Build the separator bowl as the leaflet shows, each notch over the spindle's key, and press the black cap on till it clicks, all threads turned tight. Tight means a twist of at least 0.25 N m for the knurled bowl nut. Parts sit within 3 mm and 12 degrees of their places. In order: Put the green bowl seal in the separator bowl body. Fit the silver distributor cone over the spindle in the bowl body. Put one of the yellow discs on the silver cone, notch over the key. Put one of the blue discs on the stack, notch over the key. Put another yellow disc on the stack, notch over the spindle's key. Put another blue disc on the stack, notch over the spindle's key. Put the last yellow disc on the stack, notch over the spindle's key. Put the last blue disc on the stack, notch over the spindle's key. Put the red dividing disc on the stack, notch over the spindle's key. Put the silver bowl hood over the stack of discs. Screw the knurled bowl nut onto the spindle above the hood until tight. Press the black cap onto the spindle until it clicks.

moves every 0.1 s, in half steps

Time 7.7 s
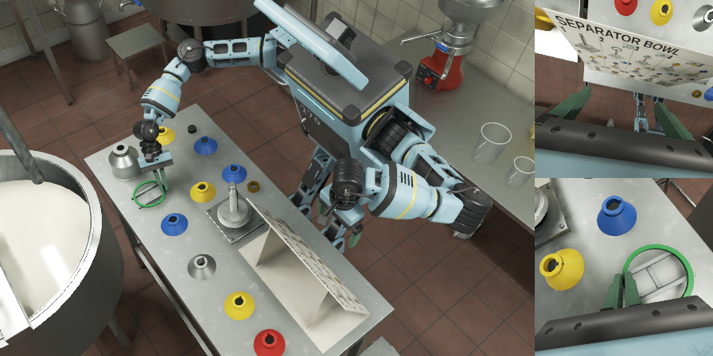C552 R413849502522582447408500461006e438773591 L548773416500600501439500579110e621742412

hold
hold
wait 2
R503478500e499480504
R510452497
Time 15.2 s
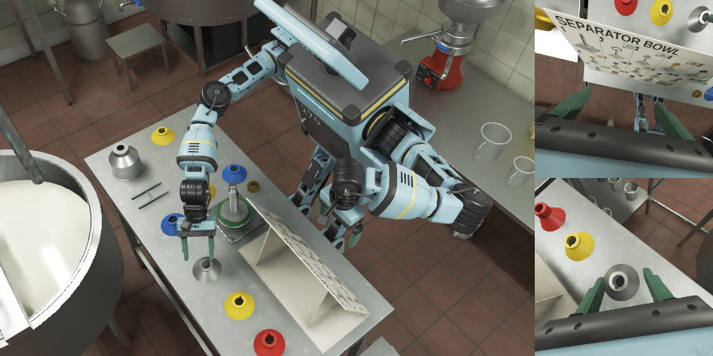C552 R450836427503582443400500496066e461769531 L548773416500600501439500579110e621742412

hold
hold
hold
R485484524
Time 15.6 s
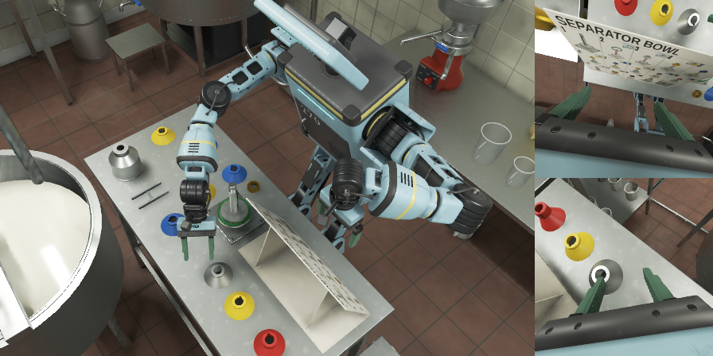C552 R450836427503582443400500495066e461769531 L548774415500600501439499579110e621743412

R470466547500498500500
R462450567500490500500
R468446576500478500500
R470440580500466500500
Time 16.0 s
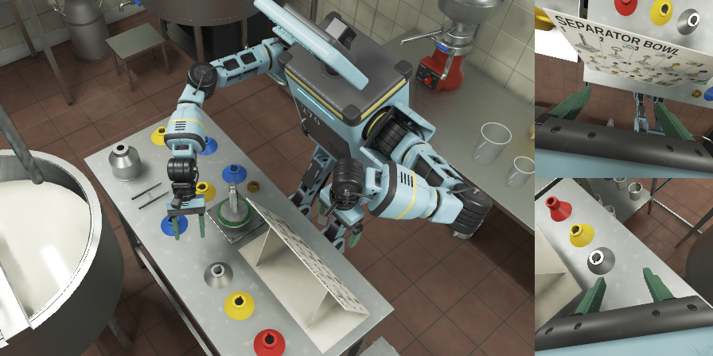C552 R442825442508582443401499485066e450762545 L548773416500600501439499579110e621743412

R474440581501456498500
R479440582501450498500
R482438581500446500500e478490556
R483438582500446500500
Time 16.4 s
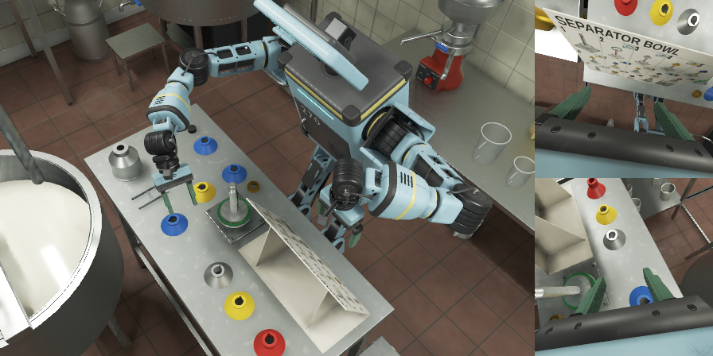C552 R438812460528582450413499450066e443760560 L548774416500600501439499579110e621743412

R483436582500448500500
R482438584500450500500
R482440581501456498500
R484448568501470498500
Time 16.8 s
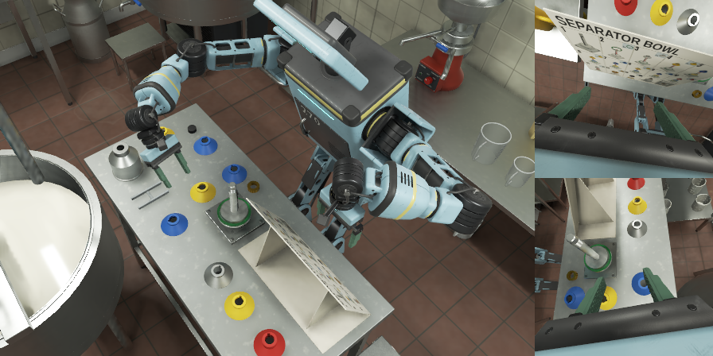C552 R434798478543582462435500424066e441757568 L548773416500600501439499579110e621743412

R488460553500482500500
R494478531500490500500
hold
hold
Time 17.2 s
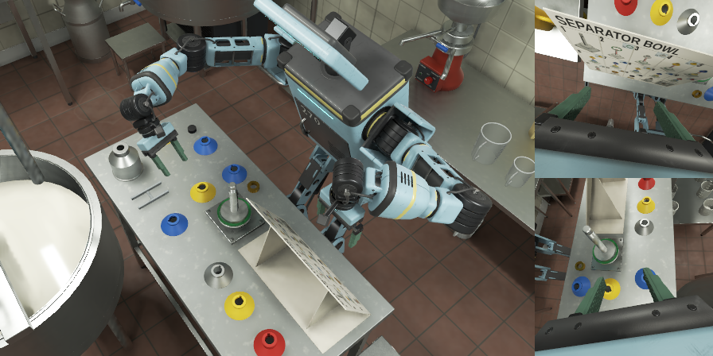C552 R433794483545582465439499421066e440755572 L548773416500600501439499579110e621743412

hold
B500500501
B503501510
B509504527
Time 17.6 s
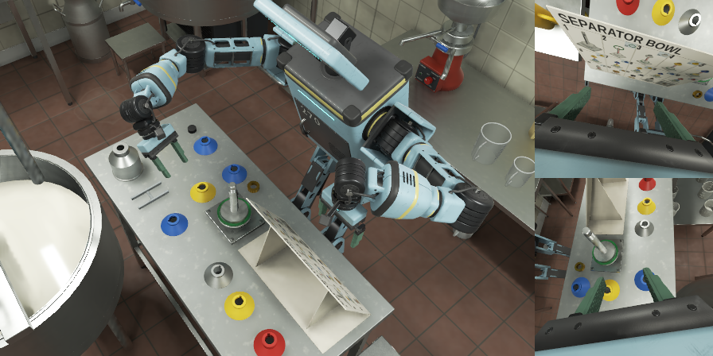C552 R434794480546582466441499419066e440755570 L550773415500600500437500578110e622743412

B515507544
B519509556
B520510560
B519510557
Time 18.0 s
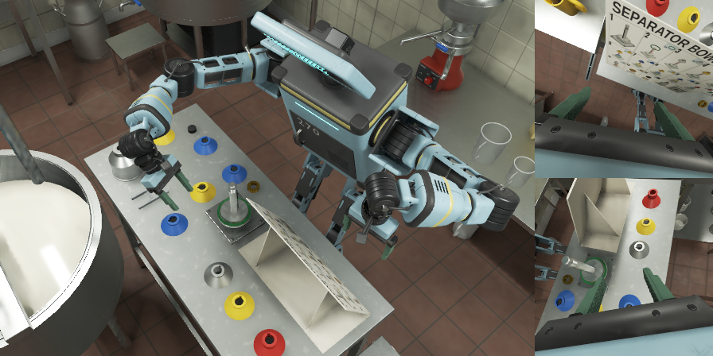C552 R443795449551582474455500411066e434755542 L568774405500600501425499566110e638743415

B515508546
R500498503500500500500 B510505530
hold
hold
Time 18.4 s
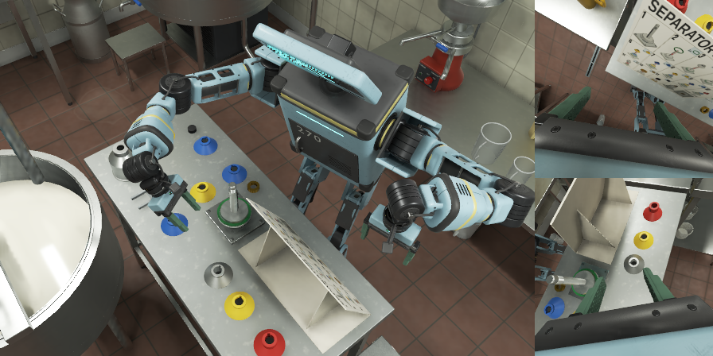C552 R448795436553582479462500407066e433755524 L577774401500600501420499560110e649743417

hold
R501500502
hold
hold
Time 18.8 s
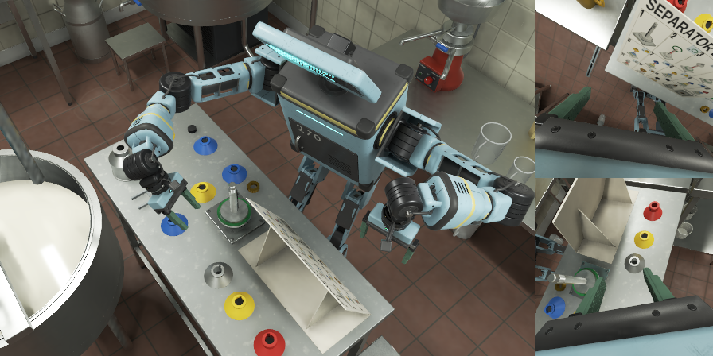C552 R448794437553582478462500408066e433755525 L577774402500600501420499560110e648743417

R500500500
hold
hold
hold
R507530492500498500500
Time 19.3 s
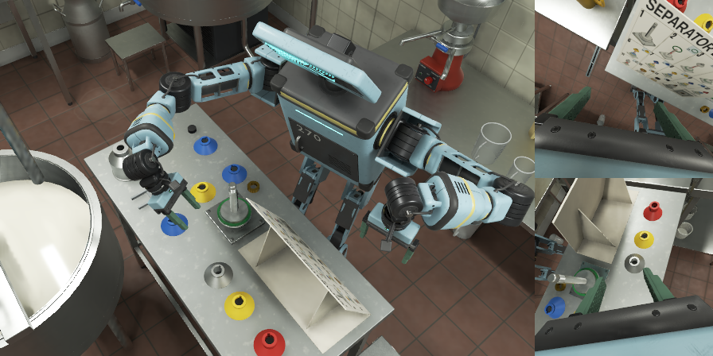C552 R448794437553582478462500408066e433755525 L577773402500600501420500560110e648743417

R514564486500496500500
R521588481500494500500
R524592479500494500500
R527596476500492500500
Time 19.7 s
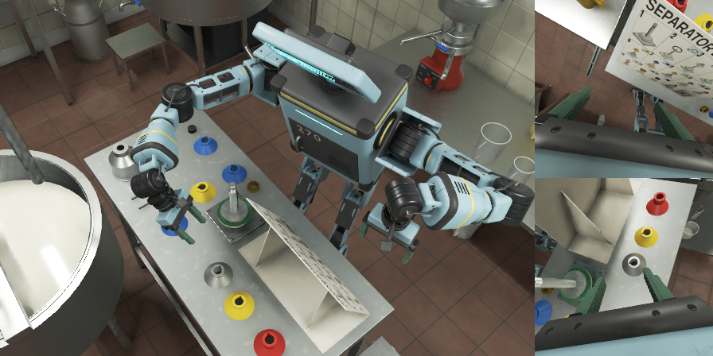C552 R452811434554582480466500406066e434764520 L577774402500600501420500560110e648743417

R529594469500492500500
R538582458500494500500
R544568450500496500500
R537556456
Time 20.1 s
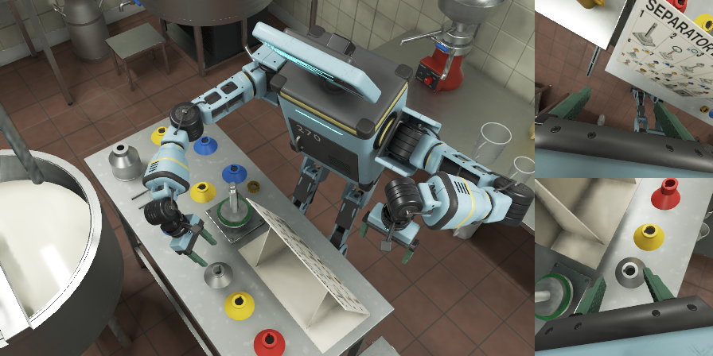C552 R460830425555582483471501404066e442774509 L577773402500600501420500560110e648743417

R524548469
R512528486
hold
hold
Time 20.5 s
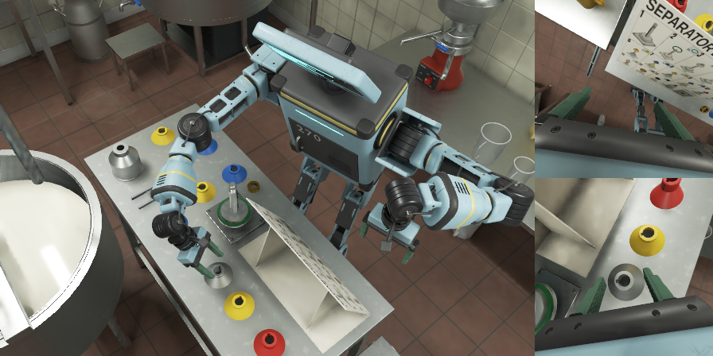C552 R464836421555582483471500404066e447778505 L577773402500600501420500560110e648743417

hold
hold
R504518502
R509534505
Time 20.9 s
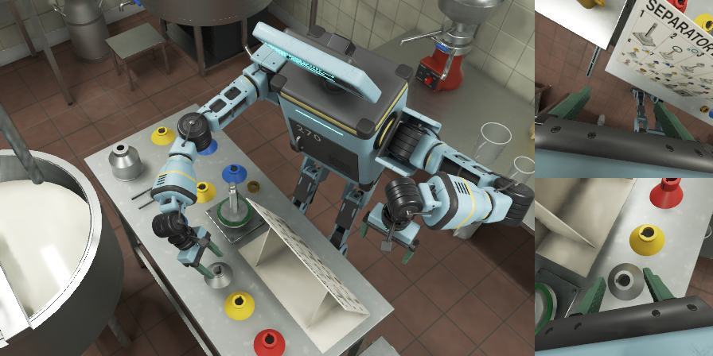C552 R464837421555582483470500404066e447778505 L577773402500600501420499560110e648743417

R509540505
R504534502
R503524500e505506496
R500514500
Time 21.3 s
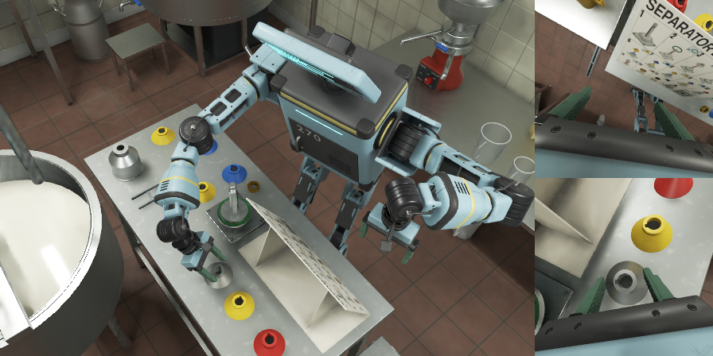C552 R466845422555582483470501404066e448782505 L577774402500600501420500560110e648743417

R499504498
hold
hold
R500500500498500501464
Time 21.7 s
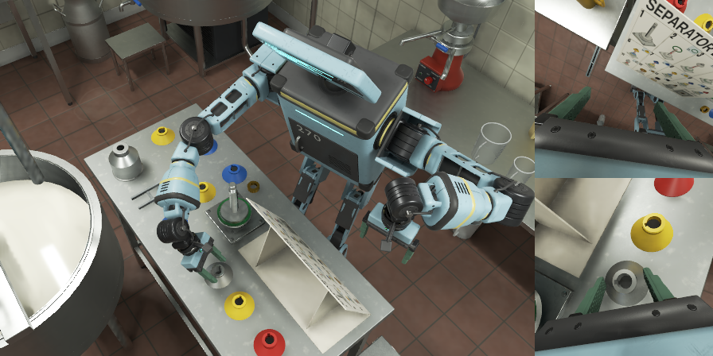C552 R465845422555582483471500404066e448782504 L577773402500600501420499560110e648743417

hold
R498500501500500500500
hold
hold
